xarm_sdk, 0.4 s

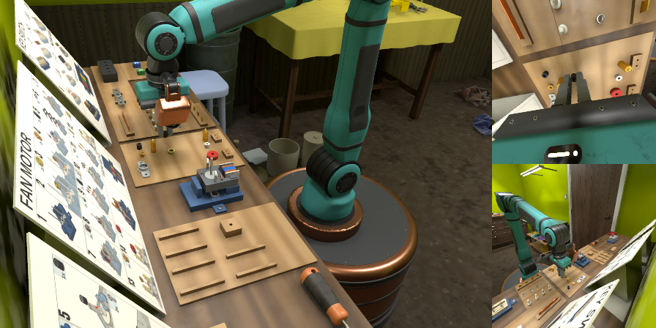R 608 -77 46, -1 0 -100, -98 18 0, 11. Camera 964 728 565, -49 -66 -57, -82 56 7
arm.set_servo_cartesian([607.8, -77.5, 46.0, 179.7, -0.1, -100.1])
arm.set_gripper_position(87)

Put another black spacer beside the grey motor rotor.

arm.set_servo_cartesian([608.2, -11.3, 110.1, 179.7, -0.1, -100.1])
arm.set_gripper_position(65)
